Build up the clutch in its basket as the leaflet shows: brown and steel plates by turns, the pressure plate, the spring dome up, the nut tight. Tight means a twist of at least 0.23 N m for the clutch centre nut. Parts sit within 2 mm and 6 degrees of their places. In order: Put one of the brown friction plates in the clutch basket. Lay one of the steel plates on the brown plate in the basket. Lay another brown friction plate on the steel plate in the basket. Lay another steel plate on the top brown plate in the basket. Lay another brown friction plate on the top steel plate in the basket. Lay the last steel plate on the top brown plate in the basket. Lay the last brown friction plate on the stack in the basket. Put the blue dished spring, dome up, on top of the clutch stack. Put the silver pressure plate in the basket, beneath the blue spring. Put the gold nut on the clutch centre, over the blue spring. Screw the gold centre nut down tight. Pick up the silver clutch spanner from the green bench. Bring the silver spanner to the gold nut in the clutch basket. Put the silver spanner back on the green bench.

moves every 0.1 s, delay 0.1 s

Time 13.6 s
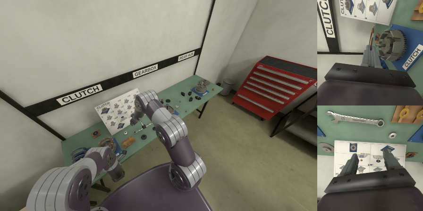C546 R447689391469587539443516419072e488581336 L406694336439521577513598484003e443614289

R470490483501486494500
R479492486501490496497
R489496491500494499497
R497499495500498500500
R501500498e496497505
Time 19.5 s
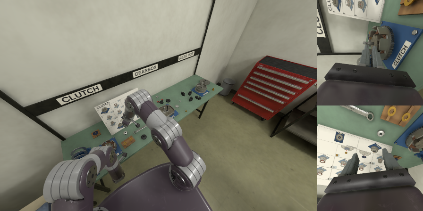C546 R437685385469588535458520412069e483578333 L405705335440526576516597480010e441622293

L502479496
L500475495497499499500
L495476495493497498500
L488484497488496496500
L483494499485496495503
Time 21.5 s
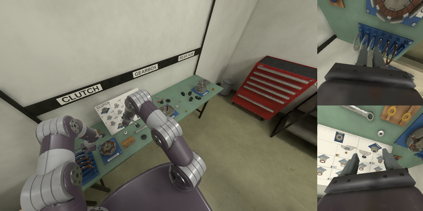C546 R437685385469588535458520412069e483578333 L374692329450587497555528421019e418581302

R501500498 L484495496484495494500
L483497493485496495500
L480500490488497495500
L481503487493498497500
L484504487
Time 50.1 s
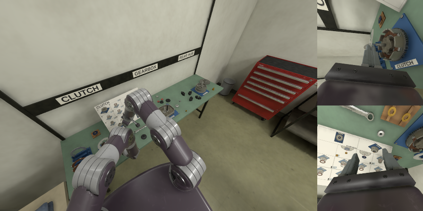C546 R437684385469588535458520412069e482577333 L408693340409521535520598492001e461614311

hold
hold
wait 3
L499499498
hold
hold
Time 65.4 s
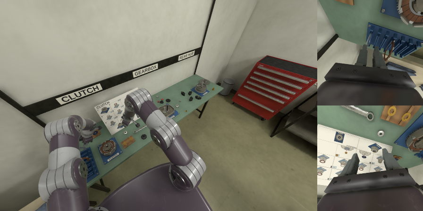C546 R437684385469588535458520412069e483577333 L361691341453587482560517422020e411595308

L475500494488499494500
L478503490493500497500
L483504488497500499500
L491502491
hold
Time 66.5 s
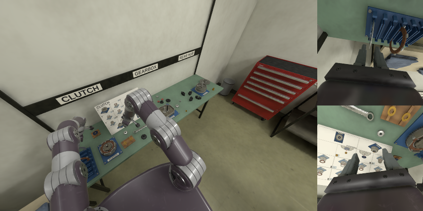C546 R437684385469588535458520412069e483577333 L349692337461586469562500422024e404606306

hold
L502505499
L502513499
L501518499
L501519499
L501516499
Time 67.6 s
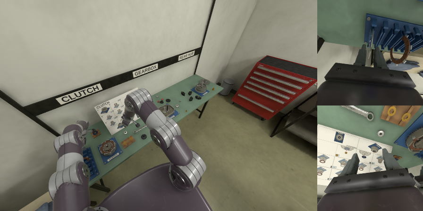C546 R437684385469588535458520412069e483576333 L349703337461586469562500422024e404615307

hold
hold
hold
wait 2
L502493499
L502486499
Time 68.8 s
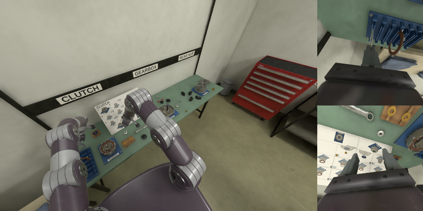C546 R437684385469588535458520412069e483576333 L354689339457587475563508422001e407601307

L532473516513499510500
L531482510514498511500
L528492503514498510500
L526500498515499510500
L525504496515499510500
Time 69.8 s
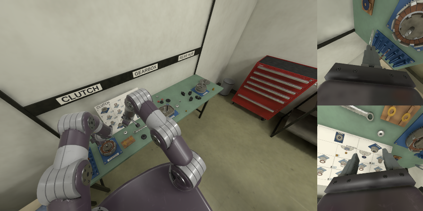C546 R437684385469588535458520412069e483577333 L383684343427567514551566445001e431581307

L525507496515499510500
L524509496515499510500
L524509497515499511500
L524509497515499511500
L524509496515499510500
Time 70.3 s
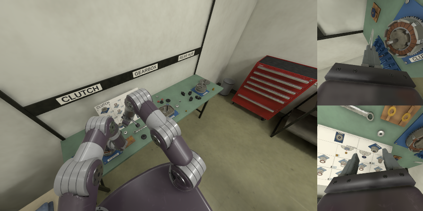C546 R437684385469588535458520412069e483577333 L397689341415543529535589470001e448597313

L525510496515499510500
L524510496514499510500
L519507496511499508500
L513505497508499506500
L507502498504500503500
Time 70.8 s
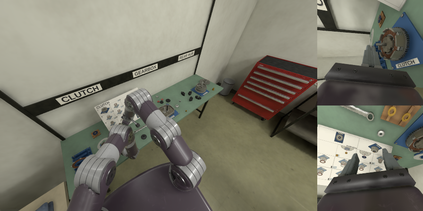C546 R437684385469588535458520412069e482577333 L408693340409524535522597490001e460611313

L502500499
hold
hold
L500499499500500501500
hold
L500503499
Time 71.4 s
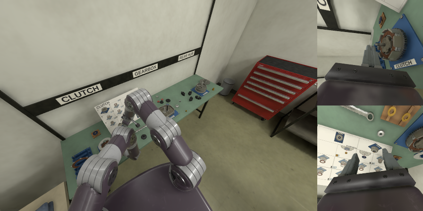C546 R437684385469588535458520412069e482577333 L409694340409521535519598492001e462614313

L500511500501499500500
L501517500
L501520500500499500500
L501518500
L501513500
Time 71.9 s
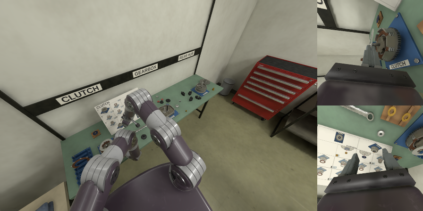C546 R437684385469588535458520412069e482577333 L409701340408520534519598493001e462621313

L501509499
L500506498
L500503499500500500510
L500501499500500500505
L500499499500500500507
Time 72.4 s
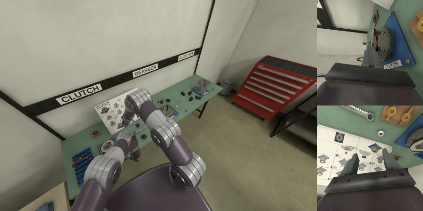C546 R437684385469588535458520412069e482577333 L409706341408521533519598493012e462627312

L500497499
hold
hold
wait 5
L499499499
hold
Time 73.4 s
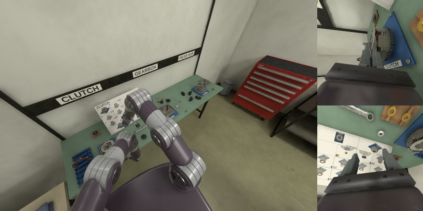C546 R437684385469588535458520412069e482577333 L409705341408521533519598493010e462626312

hold
hold
L506498497
L511497495
L513496494
L513494494
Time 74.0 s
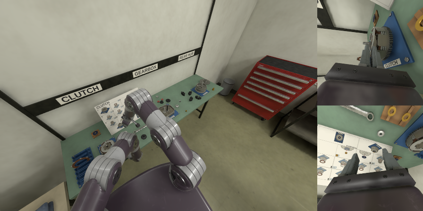C546 R437684385469588535458520412069e483577333 L411705340408521534519598493010e464626312

L509487496
L505480497500500500504
L501475497497499498500
L496476495493499496500
L488485494489500493500
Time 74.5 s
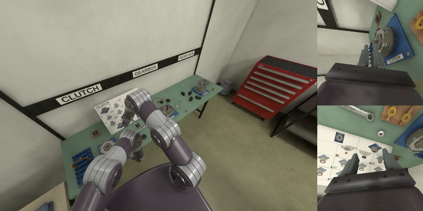C546 R437684385469588535458520412069e482577333 L415696338409524533522597490014e467613311

L481494493486500491500
L479498493485499491500
L479499493485499491500
L480499493485500490500
L480498492485500490503
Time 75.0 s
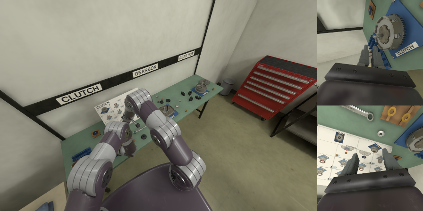C546 R437684385469588535458520412069e482577334 L406694335413543525535588468014e457601312

L480498492484500491500
L480498492484499491500
L480498492484499490500
L481498492485500490500
L481497493485500490500
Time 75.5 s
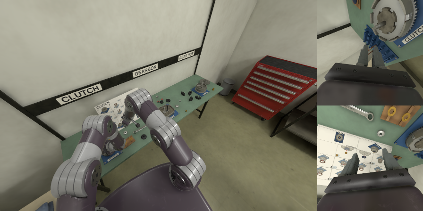C546 R437684385469588535458520412069e483577334 L395693331423563509549567445017e442590311

L481497492485499491504
L480497491484500491500
L481497491484500490504
L481496492485500490500
L481496492484500490500
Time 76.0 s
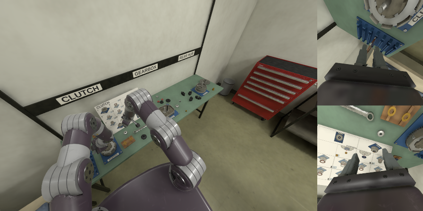C546 R437684385469588535458520412069e483577333 L384692327436576489559540429022e429584309

L481496492484500491500
L481496491485500491500
L480498488486501491500
L478500486488501492503
L479503485493500496500
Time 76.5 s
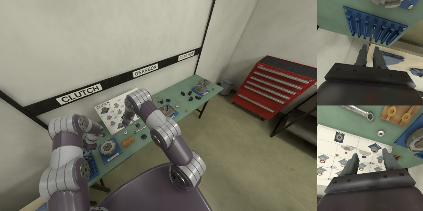C546 R437684385469588535458520412069e483577333 L372691322451580465563505422022e416588307

L483504486497500499500
L491503491
L498500497
hold
hold
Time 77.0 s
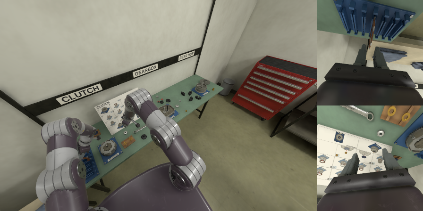C546 R437684385469588535458520412069e483577334 L366692317453579462563500422025e412589306

hold
L501506500
L502513500
L502517500500501500500
L501519500
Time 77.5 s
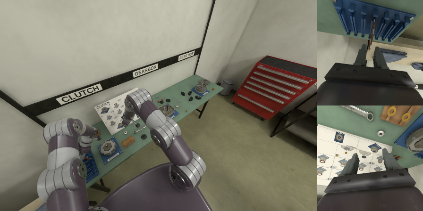C546 R437684385469588535458520412069e483577334 L366696318453579462563500422025e412594307

L501515500
L501509499
hold
L501500499
hold
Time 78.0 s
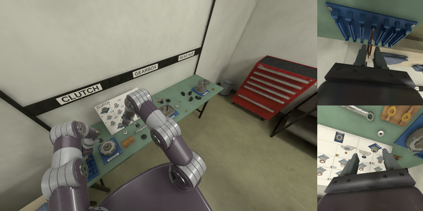C546 R437684385469588535458520412069e483577333 L366702318452579462562500422025e412598308

L501499500500500500475
hold
hold
hold
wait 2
L501493499
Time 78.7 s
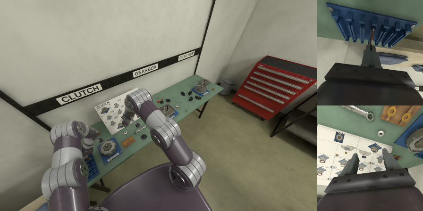C546 R437684385469588535458520412069e483577333 L366702318452579462562500422003e412598308

L501486499
L502477500501500501500
L506471502503500501500
L515468508507501503500
L523468513511502505500
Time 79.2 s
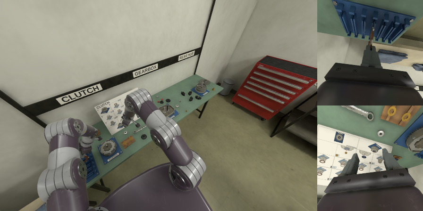C546 R437684385469588535458520412069e483577333 L367694318452580464562502422003e413590306

L529470515514502507500
L530473516516502507500
L526483513516503507500
L521493509516503507500
L517501506517503507500
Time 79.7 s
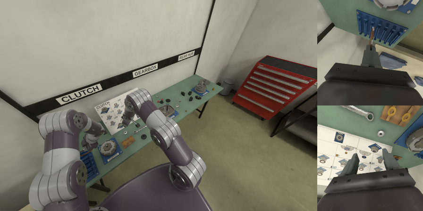C546 R437684385469588535458520412069e482577334 L382679327440579490556533424003e428572302

L516505505517503507500
L516506505517503507500e513507505
L516505505517503507500e514510507
L516505505517503507500e514514507
L515505505517502507500
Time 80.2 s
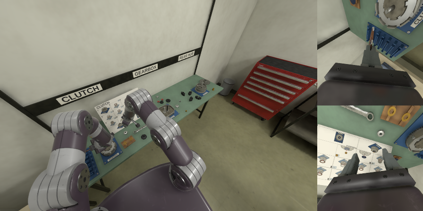C546 R437684385469588535458520412069e483577334 L390682330430570517545561435003e436577304

L515506505517503507500
L515508506517503507500
L515510506517503507500
L515511506517503507500
L514511506517503508500
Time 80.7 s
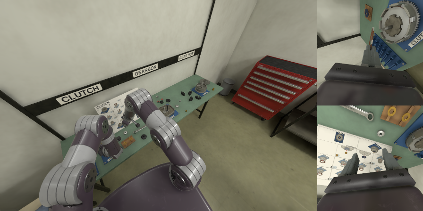C546 R437684385469588535458520412069e483577334 L398687333424551539533583456003e445591309

L514510506517503508500
L515510506517503507500
L514510505516503507500
L511508504513503506500
L508505502509502504500
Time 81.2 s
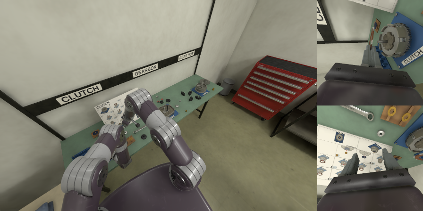C546 R437684385469588535458520412069e482577334 L406693337421526555519596482003e454612311

L505502500505501502500
L502500499
hold
hold
L500507499
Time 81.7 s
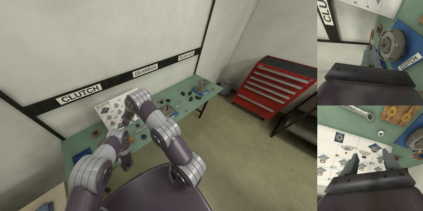C546 R437684385469588535458520412069e482577334 L407694338421520558517598488003e455615311

L500515499500499500500
L500519499
L500520499500499500500
L500516499
L500511499
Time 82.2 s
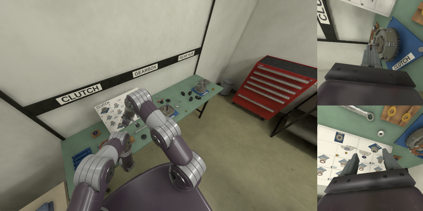C546 R437684385469588535458520412069e482577333 L407703338420520556516598488003e456624310

L500507499
L500505499500500499509
hold
L500500499500500500510
L501498499500500500507
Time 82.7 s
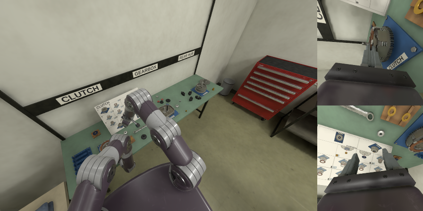C546 R437684385469588535458520412069e482577334 L407706338420521556517598488003e455626310

hold
L500498499
hold
hold
hold
hold
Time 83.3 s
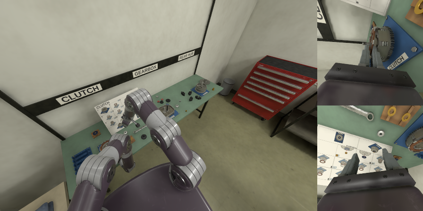C546 R437684385469588535458520412069e482577334 L407706338420521556517598488010e455626310

hold
L505498496
L510497492
L512496491500500501500
L510496492
L506497495
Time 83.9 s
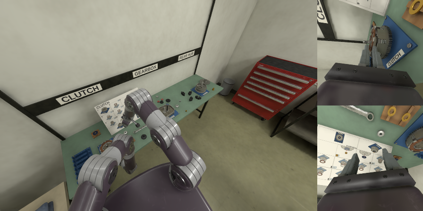C546 R437684385469588535458520412069e482577334 L411705335420520556517598488010e459625309

hold
hold
hold
R511499498500503500500 L502498499497503500500
R523499498499506500500 L503496499495506501506
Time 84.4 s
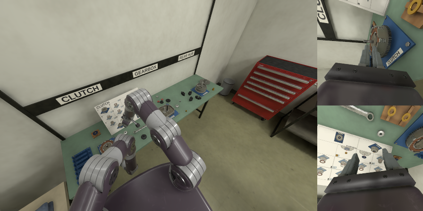C546 R437684385469588535458520412069e482577333 L412704335420521557517598488010e461625309

R537498497498510501500 L503494500492510502500
R547499496497514501500 L504493500489513503505
R553499496497516501500 L504492500488514503500
R554499496497517500500 L504492500488514502504
R553499496496517500500 L504493500488514502500
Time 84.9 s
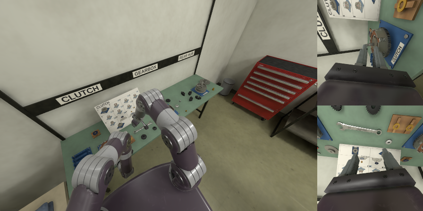C546 R460684384475589537438514423069e495575331 L413701335432529568508594467025e457619310

R552499497496517501500 L504493499488514503504
R552499497496518501500 L504493500488514503500
R551498498497518501500 L504493500489515503504e477483503
R549498497497518501500 L504492499490515503500
R548498497497518501500 L503493499490516502505
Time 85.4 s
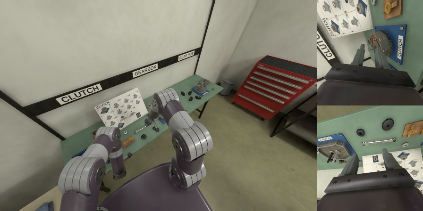C546 R490683382485591538415507448069e512571327 L416697335452543576489583446032e444607311

R548498498497518501500 L501493500491516502500
R546498498497518501500 L498494501491516502505
R545498498497519501500 L495495503491516503500
R545497499498518501500 L494496503490515504507
R545497498498518501500 L492495502489513506500
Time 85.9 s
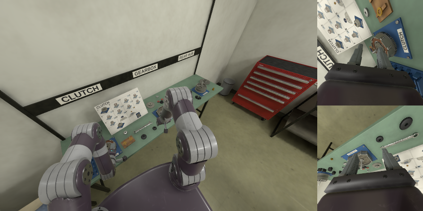C546 R512683381493593537403502475069e520569327 L415695336470554579470573439050e430599308

R543498498498518501500 L491494502488511508506
R535498499498514501500 L490494502488510509500
R526497499499510500500 L489494503487509510504
R514498500499505500500 L489494503487509510500
L489493501487510509500
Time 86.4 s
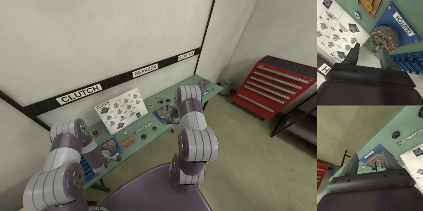C546 R530683380500594535400500500069e529567328 L410692338475566570447551433059e422587304

L489493501488510509500
L489494502488511508504
L489494502487511508500
L489493502487511508500
L490493502488512507500
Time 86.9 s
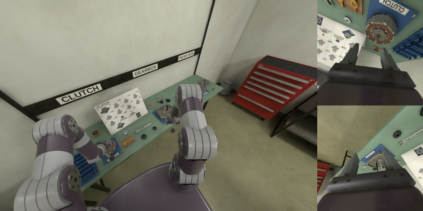C546 R530683381500594534400500500069e530567329 L404689339476578558427525437063e421577300

L491493502488513506500
L490493502488513505500
L490493501489512505500
L492495500491510504500
L494496500493507503500
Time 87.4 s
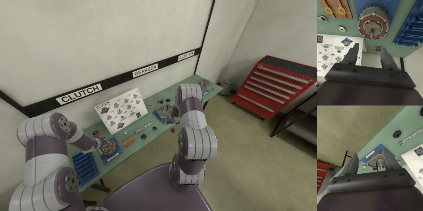C546 R530683381500594534400500500069e530567329 L399686340480587546412504453063e420570296

L497497500496504502500
hold
hold
hold
B502498503
B509491511
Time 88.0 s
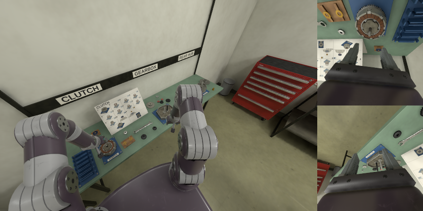C546 R530683381500594534400500500069e530567329 L398685341480588542410500457063e419569296

B518482522
B527473534
B535466543
B541460549
B545457554
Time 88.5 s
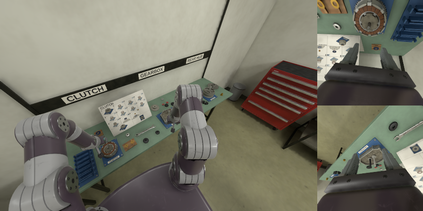C546 R530683381500594535400500500069e530567330 L398685341480588543410500457063e419569297

B545457555
B544459554
R499498497 B540462550
B535467543
B527473533
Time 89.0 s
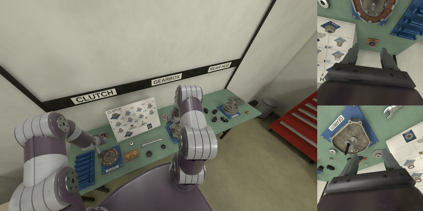C546 R530683380500594534400500500069e529567328 L397685340480588542410500457063e419569295

B518482523
B508491511
hold
hold
hold
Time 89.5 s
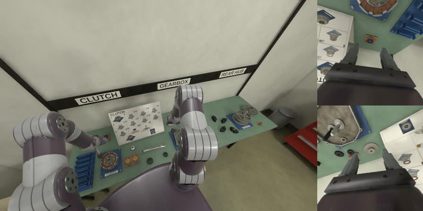C546 R530683380500594534400500500069e530566328 L398685340480588542410500457063e419569295

hold
hold
hold
hold
hold
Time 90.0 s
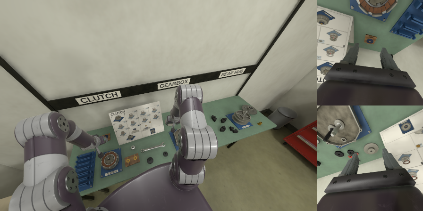C546 R530683380500594534400500500069e530567328 L398685340480588542410500457063e419569295

R501505504 L496506507
R502513512500501500500 L492514518
R503523521 L487523529
R505529527500501500500 L483528536
R505531530 L482531539
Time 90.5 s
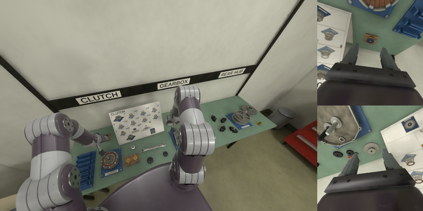C546 R531691387500594534400500501069e530576338 L393692350480589542410500457063e416580303

R504529531501501500500 L482529537
R501524534 L486524530
R498517537501500500500e498522533 L490516521
R497511531501499500500 L494507511
R497507522 L498502503
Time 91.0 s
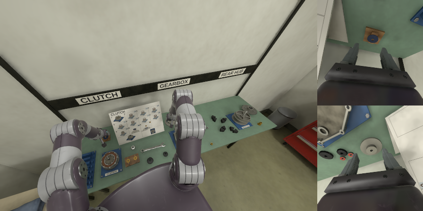C546 R532706405501594534400500502069e530591353 L386707366480589542410500457063e414598308

R498503510
hold
hold
hold
hold
